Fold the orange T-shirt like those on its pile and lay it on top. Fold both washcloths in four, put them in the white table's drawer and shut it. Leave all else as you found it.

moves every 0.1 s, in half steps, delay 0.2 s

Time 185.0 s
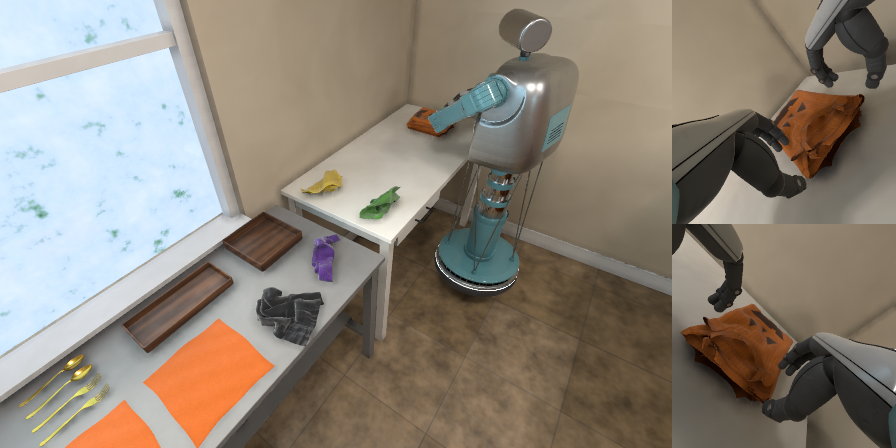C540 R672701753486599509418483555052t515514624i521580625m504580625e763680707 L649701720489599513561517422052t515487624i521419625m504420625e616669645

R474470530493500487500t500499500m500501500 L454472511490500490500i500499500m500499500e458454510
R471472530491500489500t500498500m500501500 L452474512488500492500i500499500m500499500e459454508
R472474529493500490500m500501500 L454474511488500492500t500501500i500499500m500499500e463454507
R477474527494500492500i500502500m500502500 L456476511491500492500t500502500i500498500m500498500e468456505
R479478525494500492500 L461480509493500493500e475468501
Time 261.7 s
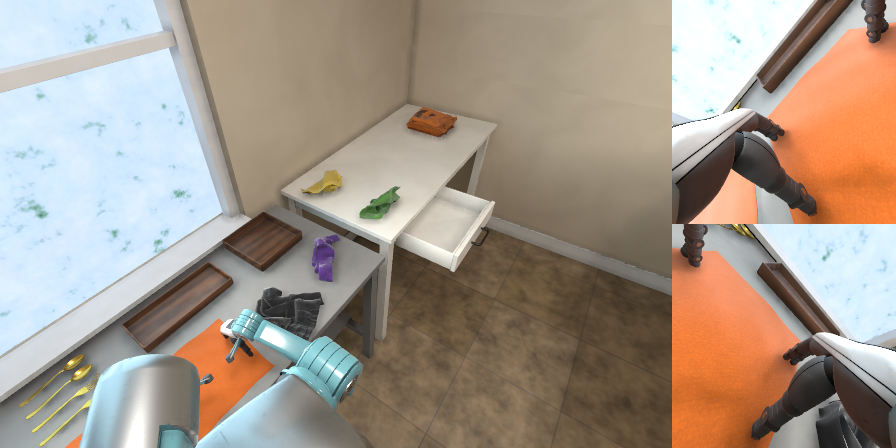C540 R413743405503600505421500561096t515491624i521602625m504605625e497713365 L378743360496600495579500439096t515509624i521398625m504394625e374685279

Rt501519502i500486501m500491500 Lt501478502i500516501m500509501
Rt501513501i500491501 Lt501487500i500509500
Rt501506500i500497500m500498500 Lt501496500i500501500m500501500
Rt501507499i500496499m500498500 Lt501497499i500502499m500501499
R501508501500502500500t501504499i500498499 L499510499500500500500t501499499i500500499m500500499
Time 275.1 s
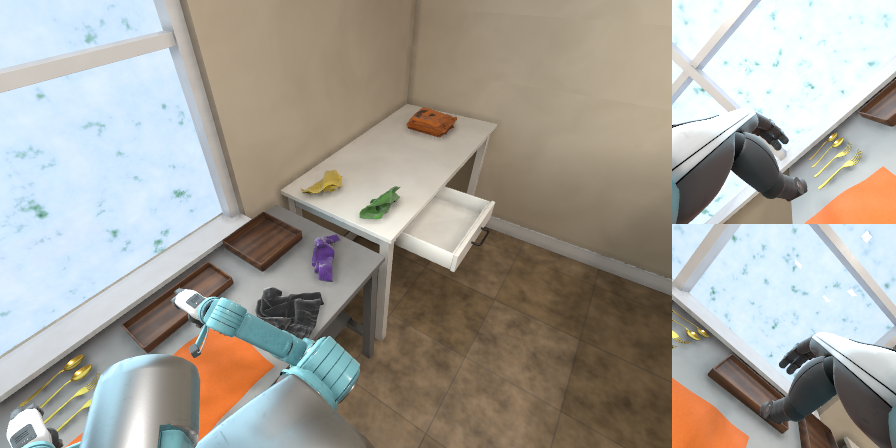C540 R396682391462588529430452553058t515510625i521583625m504583625e478708371 L344682321461587529570549447058t515490624i521417625m504416625e347662229

R496492499 L494492494
R500498500501500501500
R500500500
hold
hold
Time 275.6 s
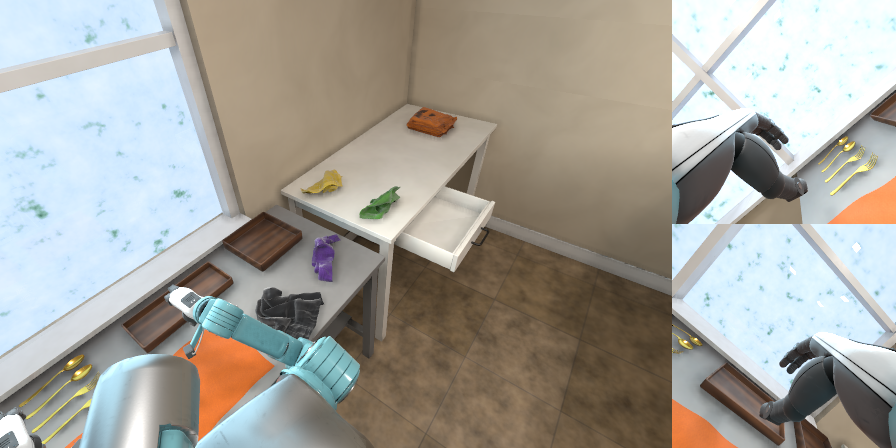C540 R395678390458585531432448551060t515509625i521584625m504585625e475707371 L341678318458585531568552449059t515490624i521416625m504416625e348660223

B500501503
B500503508
L499500499 B500504515
B500506521
B500508526
B499510531
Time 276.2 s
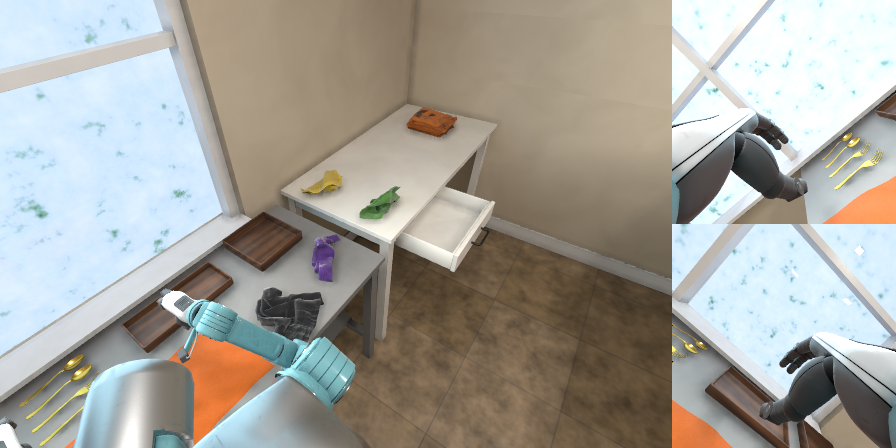C540 R390678386457585530430448549060t515509625i521584625m504585625e472708370 L338679312457585530570552451059t515490624i521416625m504416625e348660219

B499512537
B499513542
B499515547
B499516552
B499517557
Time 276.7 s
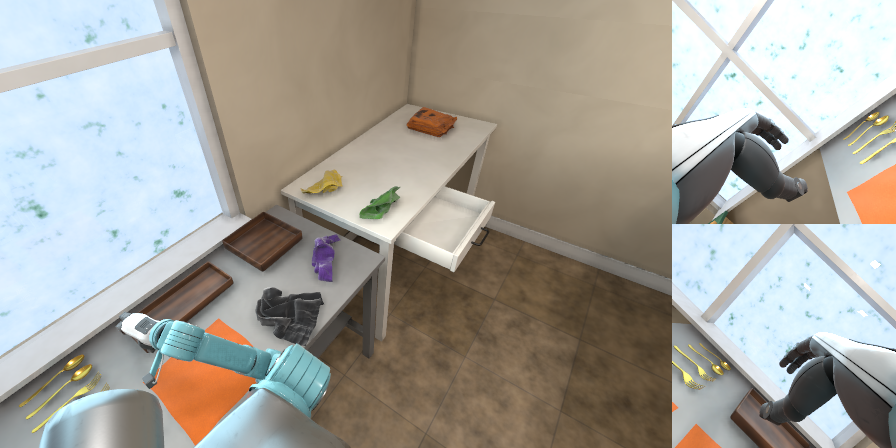C540 R371679368454585524424448539060t515509625i521584625m504585625e456708364 L331678288453585524576552461059t515490624i521416625m504416625e353660199

B499519561
B499520565
B498521568
B498522571
B498523574
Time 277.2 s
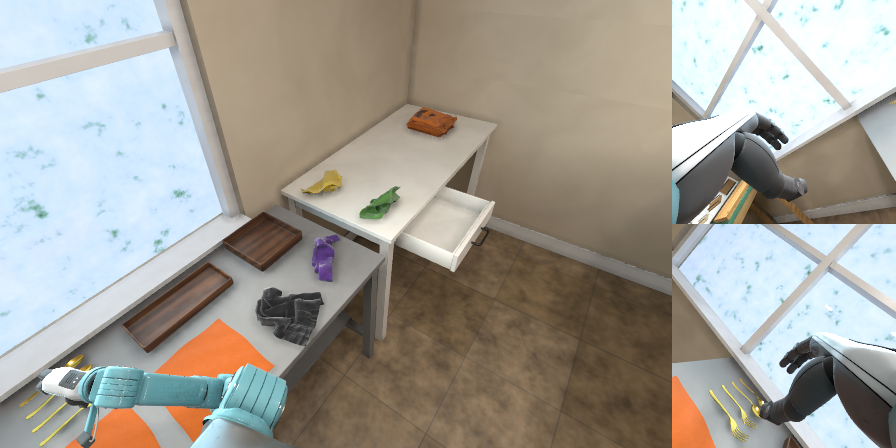C540 R346679332449585512417448520060t515509625i521584625m504585625e430708349 L325679245449585512583552480059t515490624i521416625m504416625e367660164

B498524577
B498524579
B498525581
B498525582
B498525582
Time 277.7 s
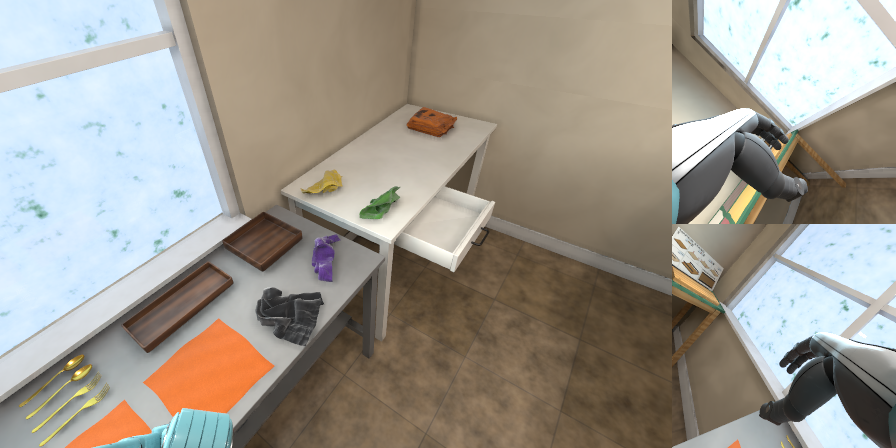C540 R328679280448585497415448495060t515509625i521584625m504585625e404708322 L334679191448585497585552505059t515490624i521416625m504416625e397660127

B498526583
B497526583
B497525582
B498525581
B498525580
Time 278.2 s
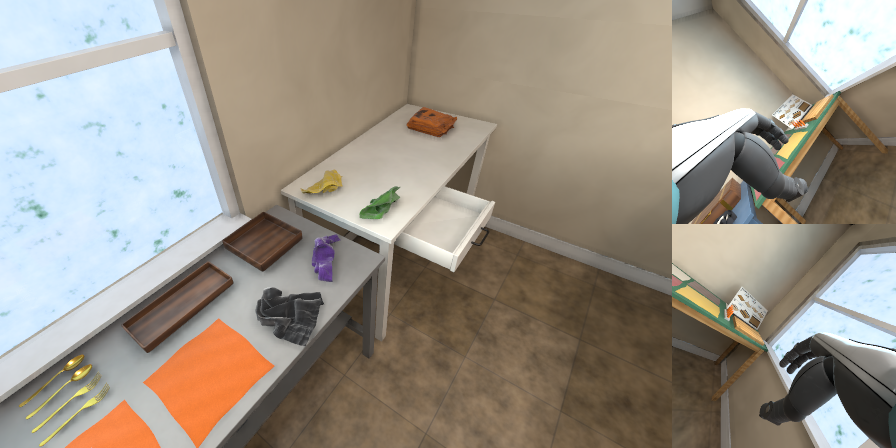C540 R326679221452585481421448468060t515509625i521584625m504585625e385708284 L360679137452585480579552532059t515490624i521416625m504416625e440660097

B498524579
B498523577
B498523574
B498522570
B499521567
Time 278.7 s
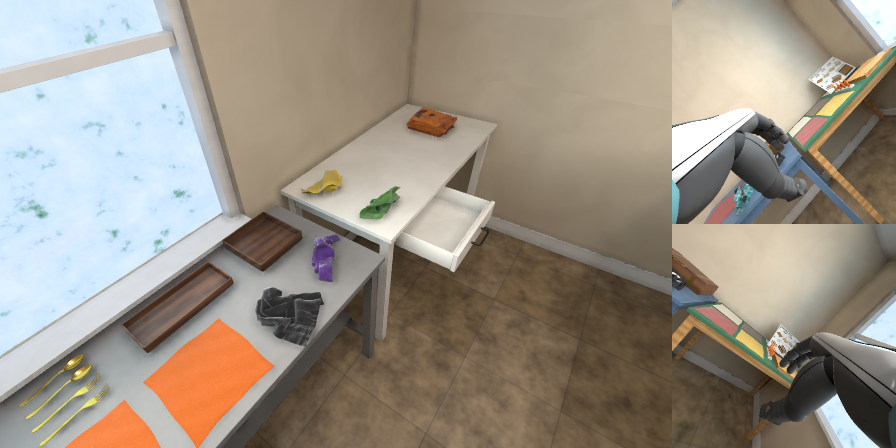C540 R342678166460585467435448445060t515509625i521584625m504585625e379708244 L400678097460585467566552555059t515490624i521416625m504416625e489660083

B499520564
B499518560
B499517556
B499516551
B499515546
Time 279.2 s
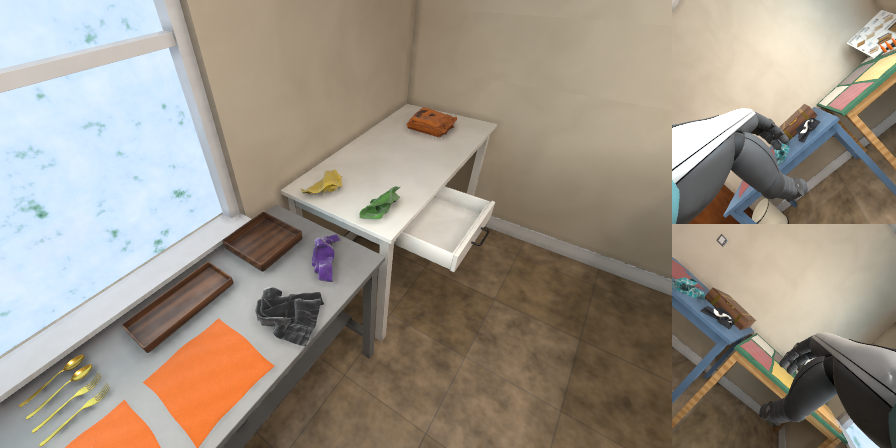C540 R367678127469585458450448431060t515509625i521584625m504585625e384708211 L440679075469585458550552569059t515490624i521416625m504416625e531660083

B499513542
B499511536
B500509530
B500507525
B500506520
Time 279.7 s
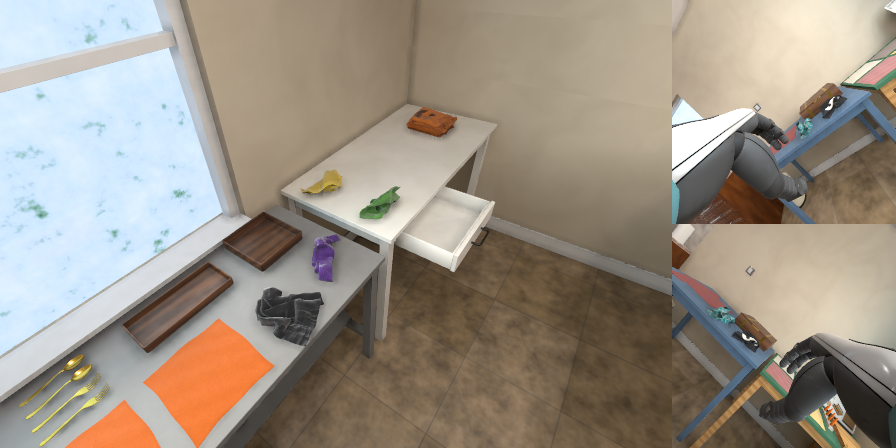C540 R389678105477585453462448423060t515509625i521584625m504585625e392708189 L469678066477585453538552576059t515490624i521416625m504416625e559660090

B500504514
B500503507
hold
hold
hold
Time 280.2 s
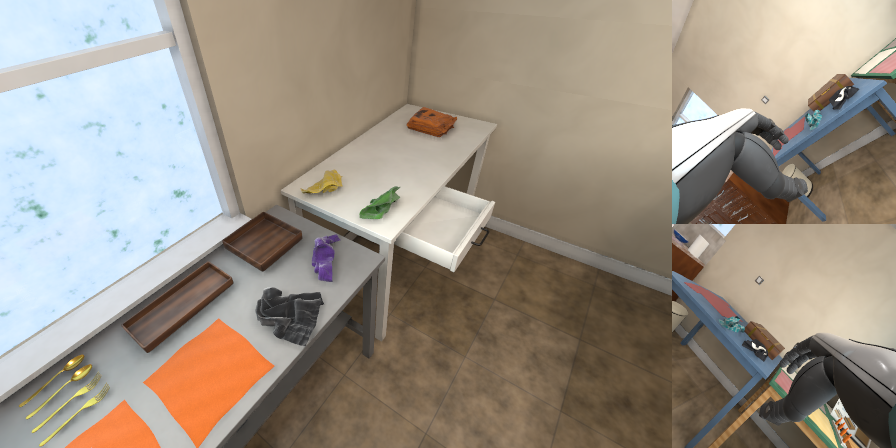C540 R397678099480585452467448421060t515509625i521584625m504585625e396708181 L480678064480585452534552578059t515490624i521416625m504416625e570660093

hold
hold
R500496500 L500496500
R501484501e511490500 L499484501e496520510
R501468501e520476502 L500468503e492530520
R500454503499500501500e523462502 L503456503499500501500e489522526
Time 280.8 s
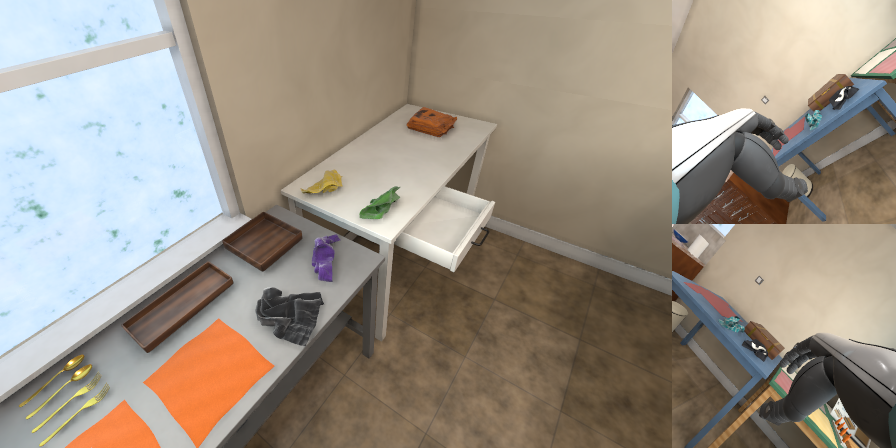C540 R396678099480585452467448421060t515509625i521584625m504585625e396707181 L479678064480585452534552578059t515490624i521416625m504416625e569660093

R501446501e518456495 L501446501e485512524
R500450500e515456495 L500450500e484504523
R499458499e514458502 L500460497e486496520
R500462500e513460507 L500464500e488492522
R500462500e513460507 L500462500e485494522
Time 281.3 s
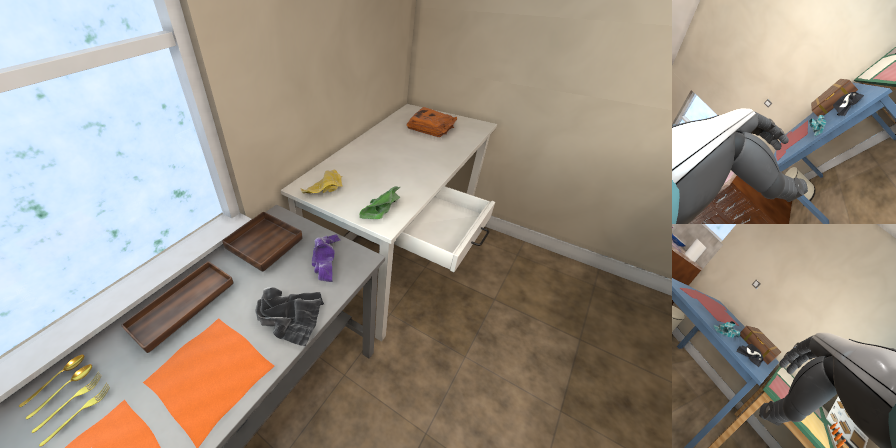C540 R397665099479585452467447422060t515509625i521584625m504585625e400698180 L479665064479585452533553578059t515490624i521416625m504416625e566665099

R499464499e516462504 L499462499e479500525
R499472499501500499500e517466508 L500470497e478506529
R499484499e517476514 L499484499501500499500e480516533
R500496500e513490510 L500496500e484518523
L500502500
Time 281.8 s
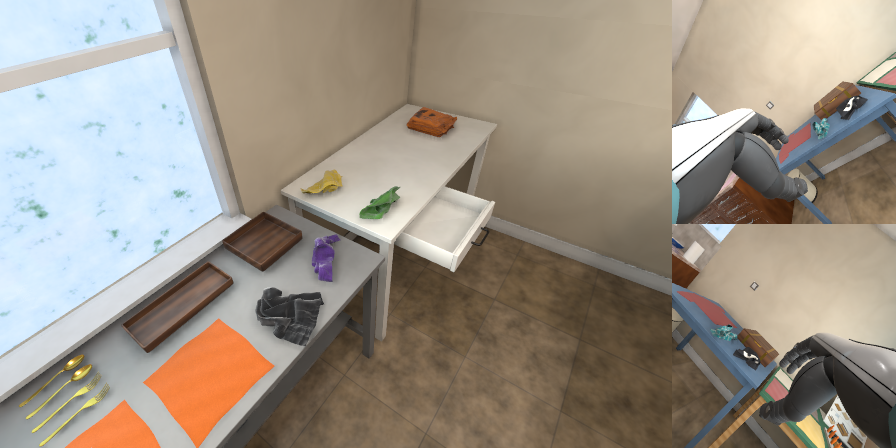C540 R396656099480585452467448421060t515509625i521584625m504585625e404687182 L479656064479585452534552578059t515490624i521416625m504416625e562664105

hold
hold
hold
B499499498
B497498494
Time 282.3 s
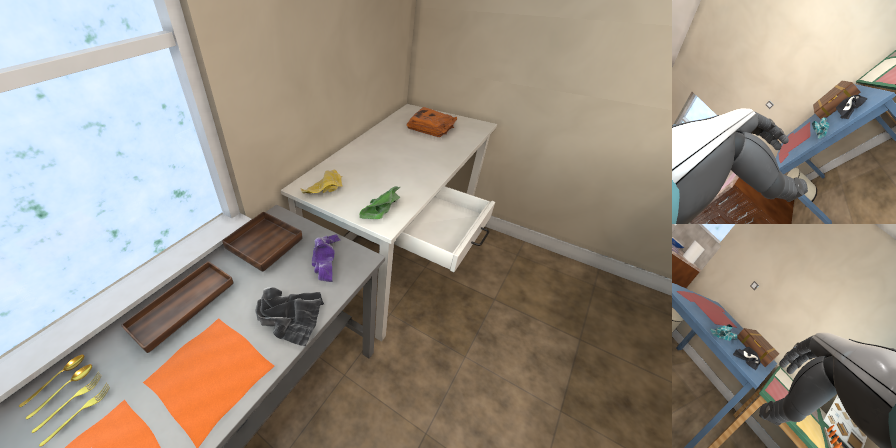C540 R396656099480585452467448421060t515509625i521584625m504585625e406686183 L479656064480586452534552579059t515490624i521416625m504416625e560666108

B495496488
B492494482
B489492476
B486490470
B484489465
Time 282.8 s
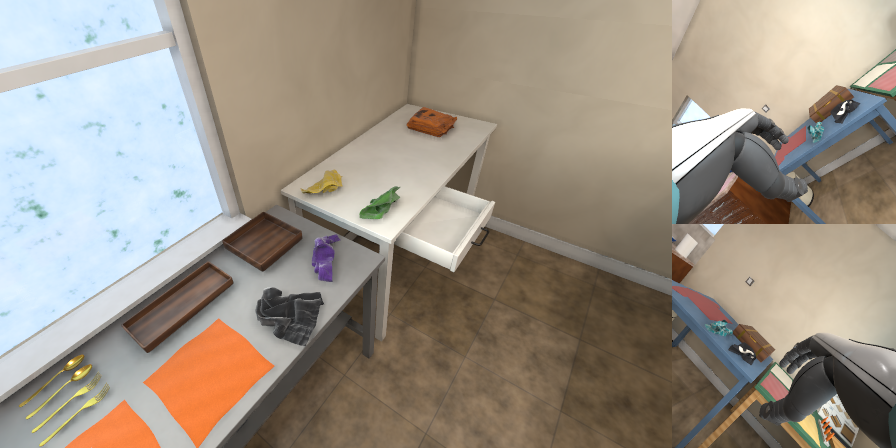C540 R391656107478585453463448423060t515509625i521584625m504585625e405686189 L472656068478586453537552577059t515490624i521416625m504416625e556666109

B482487460
R500500500 B479485454
B477484449
B475483445
B473481441
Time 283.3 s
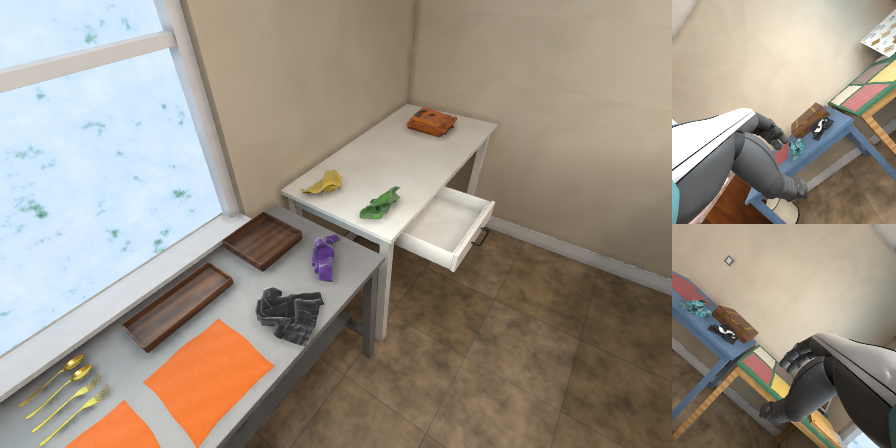C540 R375656136471585457452448430060t515509625i521584625m504585625e401686213 L449656085471586457549552570059t515490624i521416625m504416625e540666112

B471480437
B469479433
B467478429
B465478426
B464477424
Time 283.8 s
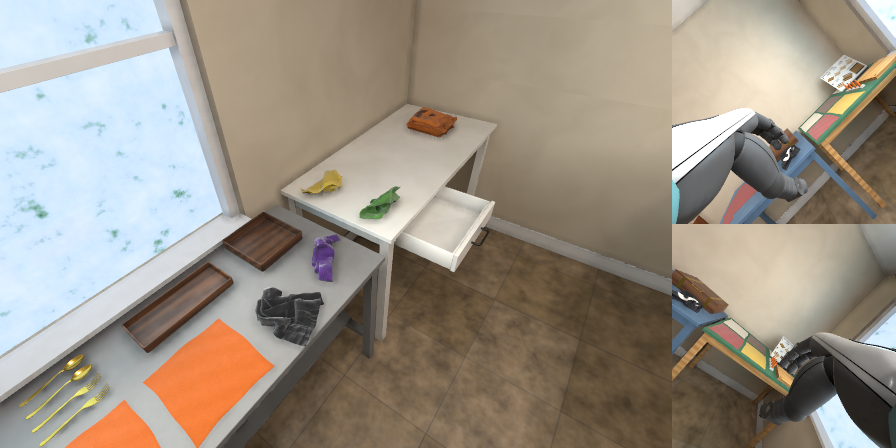C540 R359656186461585465436448443060t515509625i521584625m504585625e403686253 L419656118461586466564552556059t515490624i521416625m504416625e514666122

B464476422
B463475420
B462475419
B462475418
B461475417
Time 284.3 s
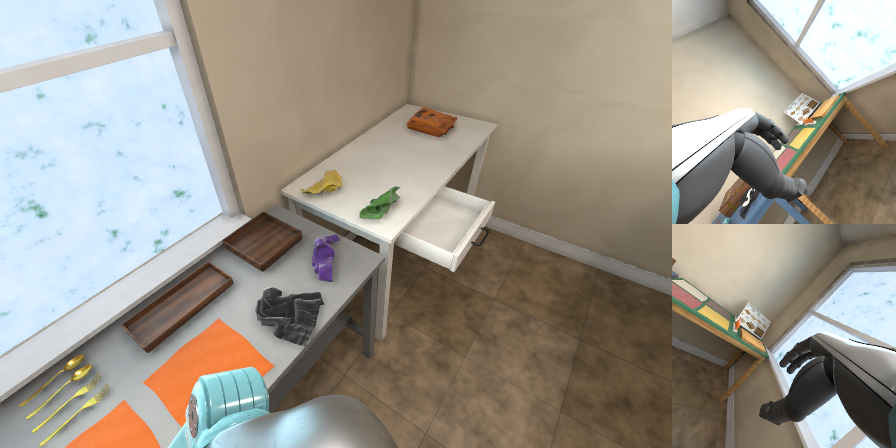C540 R357656251453585479422448465060t515509625i521584625m504585625e419686301 L394656169453586479578552534059t515490624i521416625m504416625e486666144

B461475417
B461475417
B462475418
B463476419
B463476421
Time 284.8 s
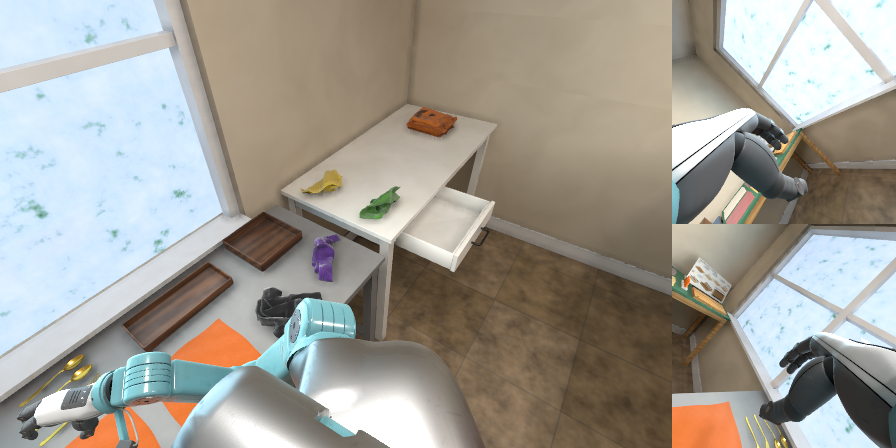C540 R377656317448585495415448492060t515509625i521584625m504585625e452686345 L386656228448586495585552508059t515490624i521416625m504416625e465666175

B464476423
B465477425
B467478428
B469479432
B470480435
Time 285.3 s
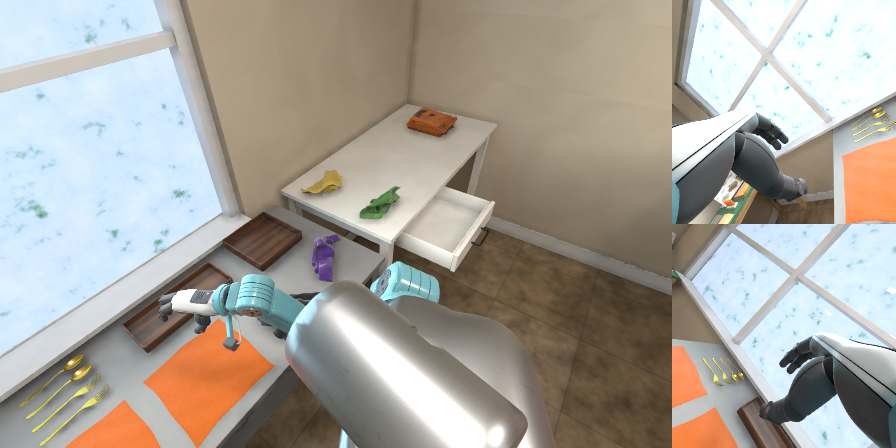C540 R414656371449585510416448518060t515509625i521584625m504585625e494686375 L395656283449586511584552482059t515490624i521416625m504416625e455666209

B472481439
B474482443
B476483448
B478485452
B481487457
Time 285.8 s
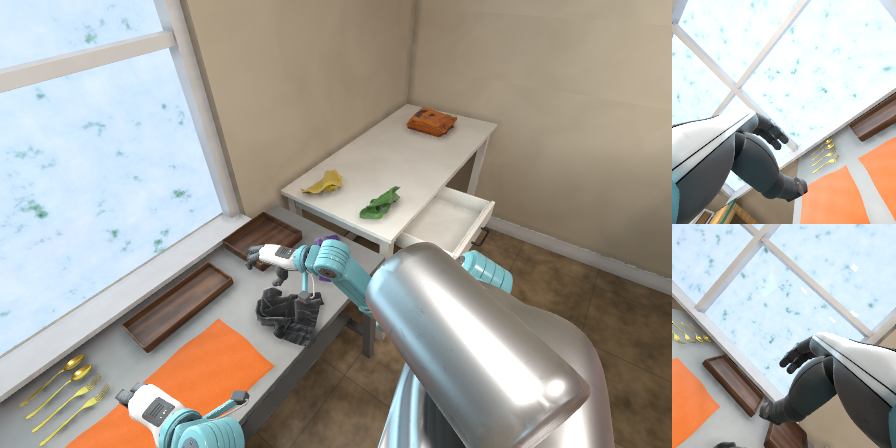C540 R454656404453585522423448537060t515509625i521584625m504585625e534686389 L414656323453585522577552462059t515490624i521416625m504416625e455666237

B483488463
B485489468
B488491474
B491493480
B494495485
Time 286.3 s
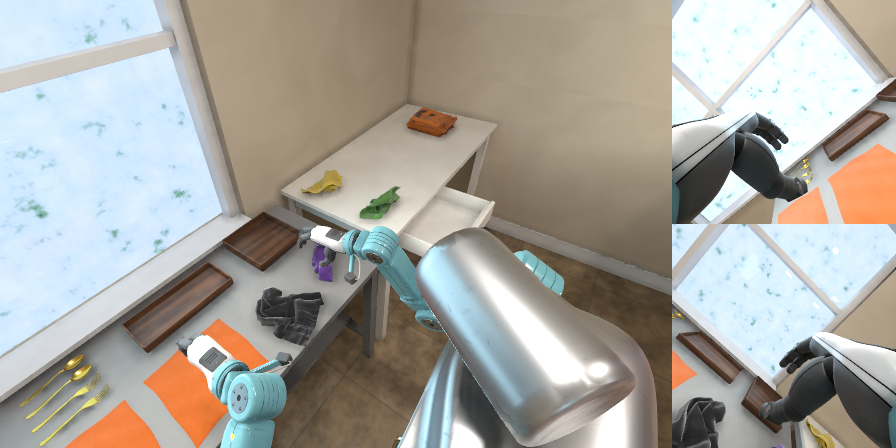C540 R482656419457585529430448548060t515509625i521584625m504585625e560686393 L431656345457585529570552451059t515490624i521416625m504416625e458666255

B496497491
hold
B500497500
B501492500
B501486500
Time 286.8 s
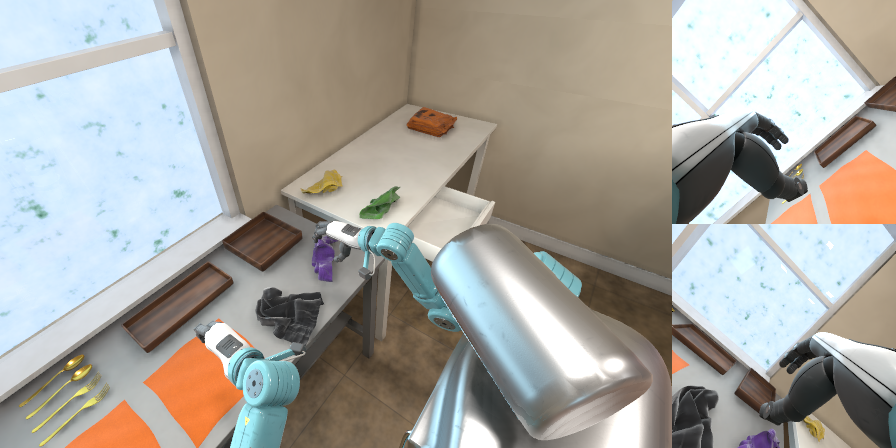C540 R490656422458585531431448551060t515509625i521584625m504585625e569686393 L436656350458585531568552449059t515490624i521416625m504416625e460666261

B501480500
B502474500
B502469500
B502464500
B502459500
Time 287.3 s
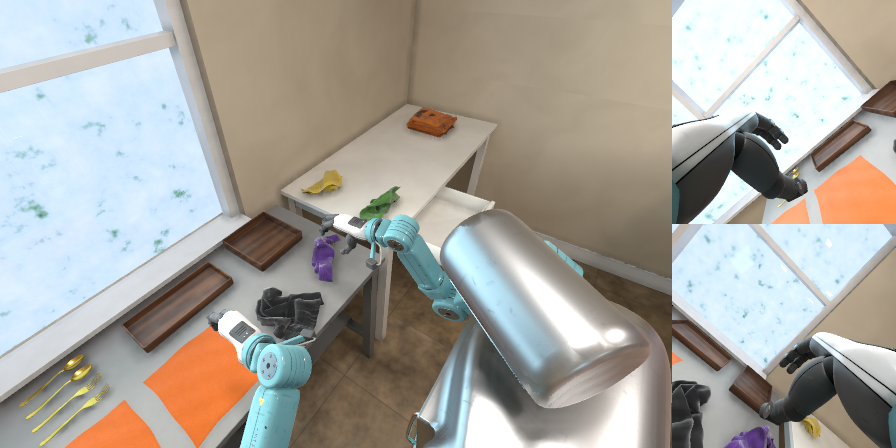C540 R495656431458585531431448551060t515509625i521584625m504585625e573686401 L441656359458585531568552449059t515490624i521416625m504416625e465666268

B503455500
B503451500
B503447501
B504443501
B504439500
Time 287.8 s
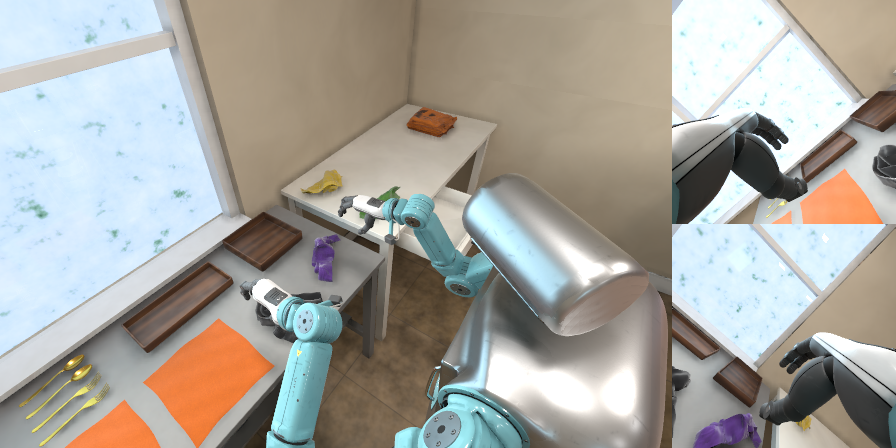C540 R508656452458585531431448551060t515509625i521584625m504585625e586686421 L455656380458585531568552449059t515490624i521416625m504416625e478666288

B504437500
B504435500
B504432500
B504431500
B504430501
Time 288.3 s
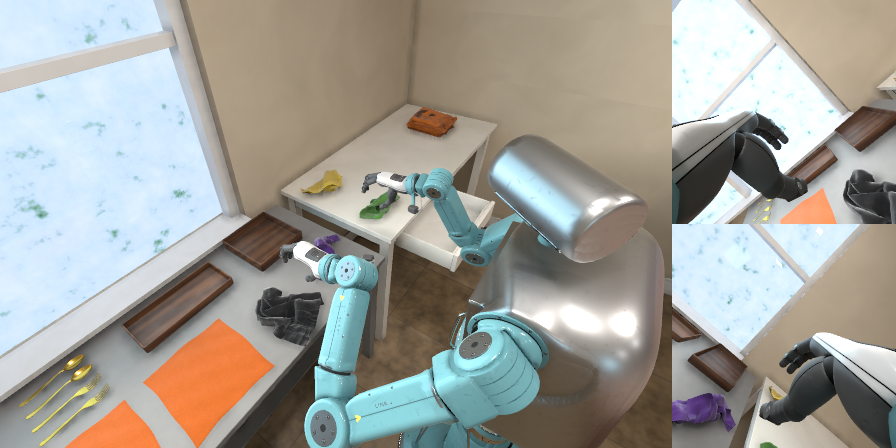C540 R527656482458585531431448551060t515509625i521584625m504585625e605686450 L474656409458585531568552449059t515490624i521416625m504416625e496666317

B505429501
B505428500
B504428500
B504429500
B504430500
